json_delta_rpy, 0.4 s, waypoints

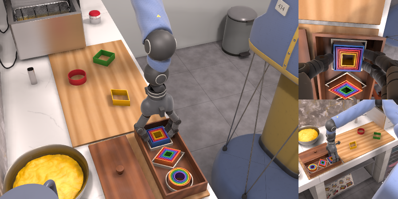R 718 32 54, -2 3 -100, -99 13 3, 63, tips 0 -44 177, 15 42 178, -15 42 178. Base. Camera 1139 752 958, -35 -66 -67, -88 47 0

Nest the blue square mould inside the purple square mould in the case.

{"arm": {"position": {"x": 0.7, "y": 0.5, "z": 4.9}, "grip": 0.49, "thumb": {"thumb_x": 0.0, "thumb_y": -6.6, "thumb_z": 0.0}, "index": {"index_x": 0.0, "index_y": 6.3, "index_z": -0.1}, "middle": {"middle_x": 0.0, "middle_y": 6.7, "middle_z": 0.0}}}
